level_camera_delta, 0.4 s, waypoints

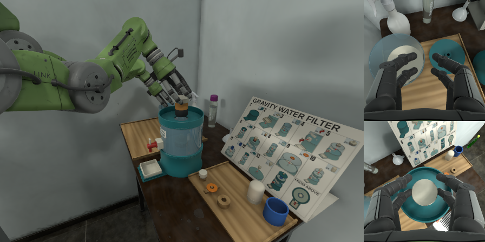R 11 165 585, 62 79 -4, -7 0 -100, 48, tips 18 -32 146, 18 32 147, -18 34 147, -18 -34 147. L -74 306 909, 60 79 12, 19 0 -98, 30, tips 18 23 146, 18 -23 147, -18 -23 147, -18 23 147. Base. Camera 471, 0 42 91, 100 -1 0

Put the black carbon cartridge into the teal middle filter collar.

R500500500500500500501t500500500i500501500m500476494r500524493 L502508501500500500501t500500500i500501500m500500500r500500500 B500500500
